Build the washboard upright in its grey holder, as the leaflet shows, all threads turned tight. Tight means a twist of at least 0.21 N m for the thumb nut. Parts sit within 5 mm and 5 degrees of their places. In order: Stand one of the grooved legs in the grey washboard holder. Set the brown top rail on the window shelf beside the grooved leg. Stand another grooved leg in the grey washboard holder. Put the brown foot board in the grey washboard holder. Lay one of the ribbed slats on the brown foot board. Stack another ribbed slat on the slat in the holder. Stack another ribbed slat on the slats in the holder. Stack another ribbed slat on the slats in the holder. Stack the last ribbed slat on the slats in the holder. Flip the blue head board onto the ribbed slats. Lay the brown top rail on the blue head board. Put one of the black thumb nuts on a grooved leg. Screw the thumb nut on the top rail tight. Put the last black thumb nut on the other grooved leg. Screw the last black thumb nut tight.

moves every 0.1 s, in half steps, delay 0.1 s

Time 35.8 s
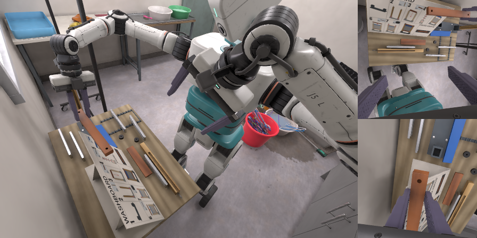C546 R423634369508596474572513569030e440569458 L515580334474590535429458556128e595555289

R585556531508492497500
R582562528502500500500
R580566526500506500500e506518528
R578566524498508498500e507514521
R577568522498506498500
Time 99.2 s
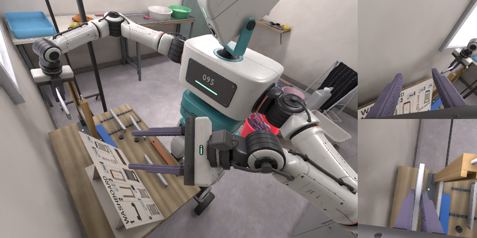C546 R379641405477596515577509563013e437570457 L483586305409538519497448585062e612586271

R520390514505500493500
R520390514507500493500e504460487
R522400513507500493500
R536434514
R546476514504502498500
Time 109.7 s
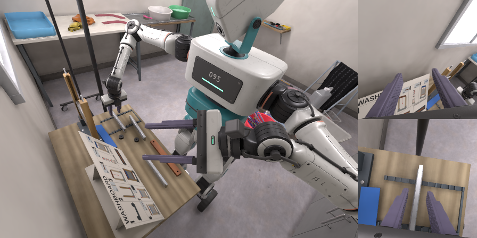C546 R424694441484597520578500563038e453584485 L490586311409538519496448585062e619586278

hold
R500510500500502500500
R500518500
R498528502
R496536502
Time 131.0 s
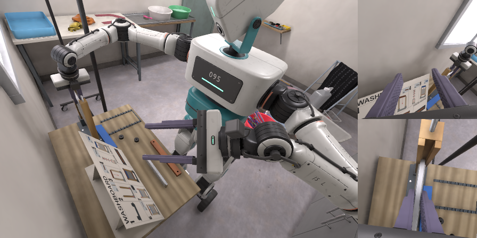C546 R395648410484597520578500563013e442578462 L490586311409538519496448585062e619586278

hold
hold
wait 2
R500492500
R500480500500500500510
R514460500
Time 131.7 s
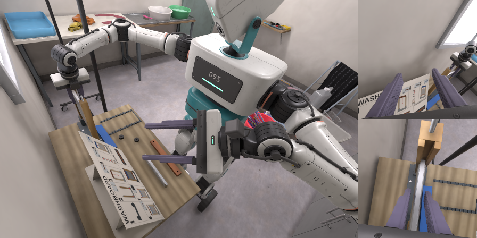C546 R395647409484597520578500563028e442578462 L490586311409538519496448585062e619586278

R530444500
R554444493
R577456484
R591474474
R597492467
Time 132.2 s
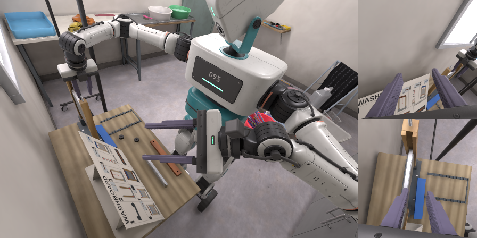C546 R409635407483597520578501563038e443575465 L490586311409538519496448585062e619586278

R600500463e495488480
R602502463e492490473
R602502461e491490463
R600502461e490490453
R600502461
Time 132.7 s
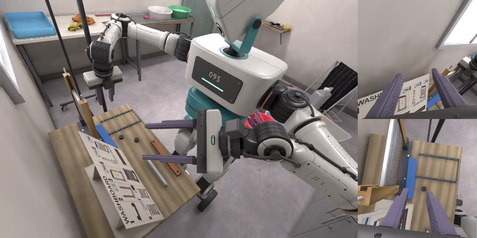C546 R436634397483596520578501563038e442572460 L490586311409538519496448585062e618586278

R600502463
R598506463
R592514462e497482428
R577538460e500484425
R559562460e501506429
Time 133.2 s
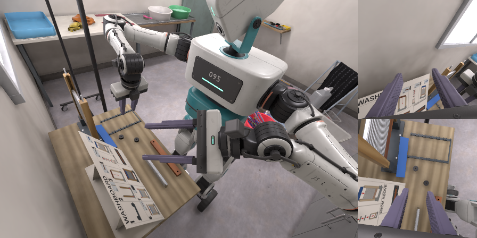C546 R461637387483596520578501563038e440570443 L490586311409538519496448585062e619586278

R547578460
R543586458
R543588458
R541588460
R541588460
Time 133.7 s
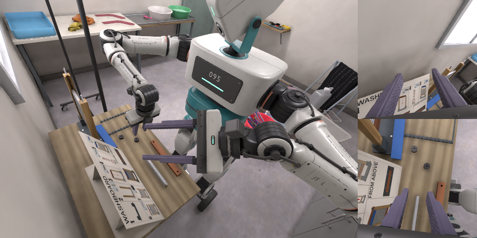C546 R475659375484596521578500562038e441577422 L490586311409538519496448585062e618586278

R541588460
R541588458
R541588458
R540586463
R536580467
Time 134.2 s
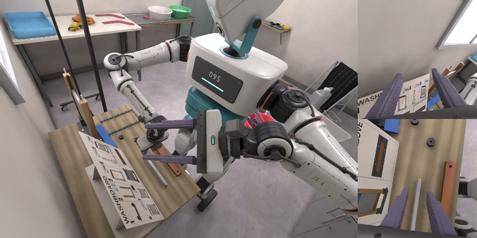C546 R486683364484596521578500562038e448593405 L490586311409538519496448585062e618586278

R523562479
R511542489
R503522496
hold
hold
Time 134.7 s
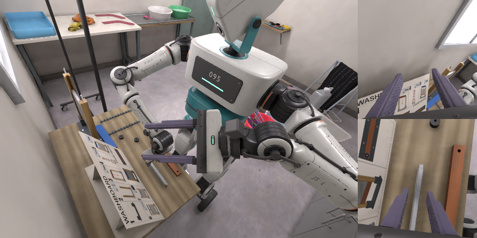C546 R490696360484597520578500563038e455603399 L490586311409538519496448585062e618586278

hold
hold
R498506502
R496516502
R497528504
R497534504
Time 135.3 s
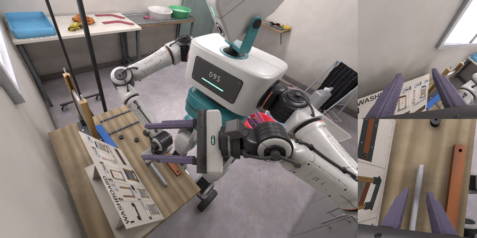C546 R490698361484597520578500562038e455603399 L490586311409538519496448585062e619586278

R497536504
R497534504
R498526502
R500516500500502500500
R500508500
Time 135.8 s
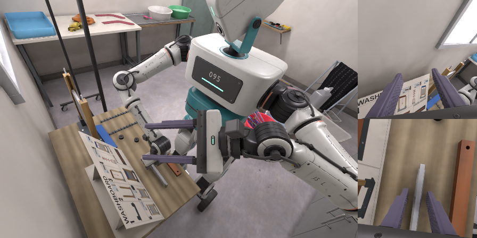C546 R489706362484597520578500562038e456608400 L490586311409538519496448585062e619586278

R500502500500500500500
hold
R500500500500500500462
hold
hold
hold
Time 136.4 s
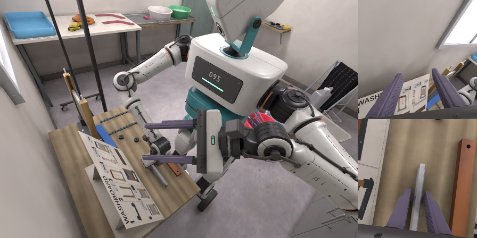C546 R489707362484597520578500562017e457609400 L490586311409538519496448585062e619586278

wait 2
R500498500
R500490500
R500478500
R500462500
R500452500
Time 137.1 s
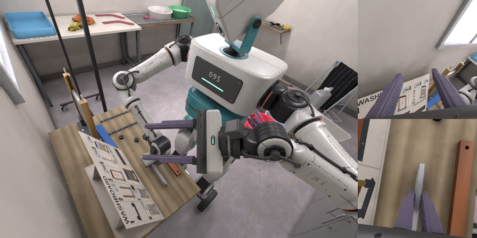C546 R489705362484597520578500562013e456608400 L490586311409538519496448585062e619586278

R500458500
R500472500e494478497
R500486500
hold
hold
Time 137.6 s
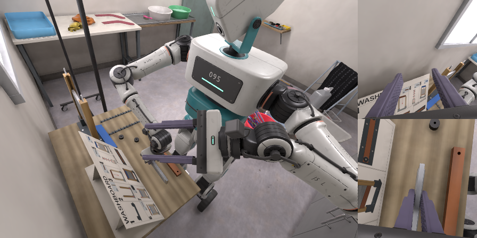C546 R489696362484597520578500562013e454602400 L490586311409538519496448585062e619586278

hold
R491486509
R480470521
R464452535
R454436546
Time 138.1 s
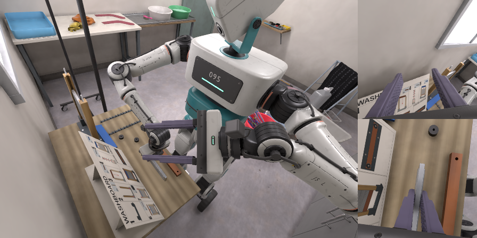C546 R486691365484597520578500562013e451600403 L490586311409538519497448585062e619586278

R448428551
R446426551
R442428548
R435432547
R431434543e484454579
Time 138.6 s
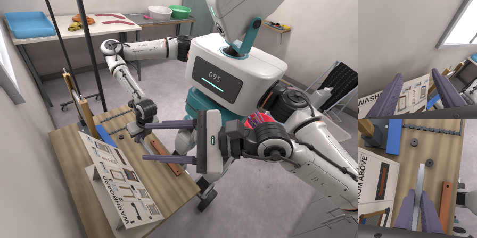C546 R471672378484597520578500562013e441587422 L490586311409538519497448585062e619586278

R428434539e490454578 Le500498500
R426434538e496458577
R426436540
R428436537
R426434540
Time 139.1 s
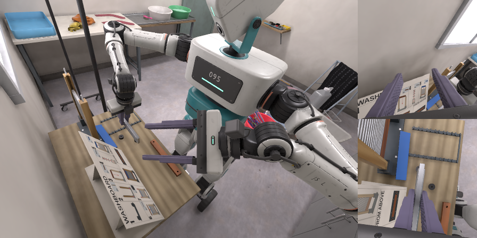C546 R451654389484597520578500562013e439576444 L490586311409538519496448585062e619586278

R426434540500498502500
R426436538
R426436538
R426434538
R428434539
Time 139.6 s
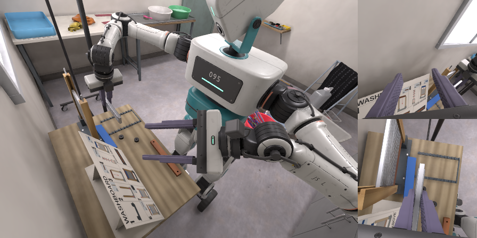C546 R431636400484597520578500563013e442572461 L490586311409538519496448585062e619586278

R428434539e511480525
R426436540
R426436538
R426436536
R427440532
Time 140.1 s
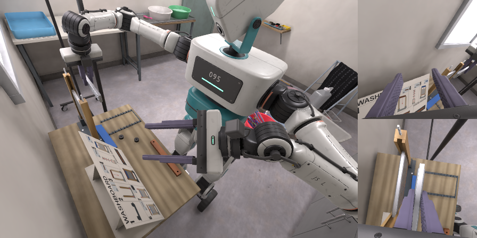C546 R411618411484597520578500563013e445568468 L490586311409538519496448585062e619586278

R427456513
R429480495
R448512487
R470536488
R487538492
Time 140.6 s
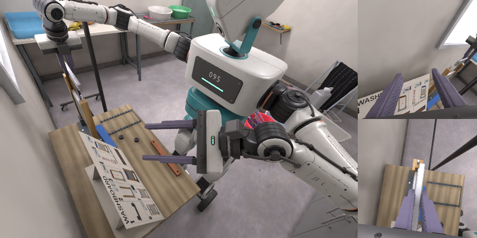C546 R394613412484597520578500563013e444565461 L490586311409538519496448585062e619586278

R498528496
R502514498
hold
R500500500
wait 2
R498500502504500503500
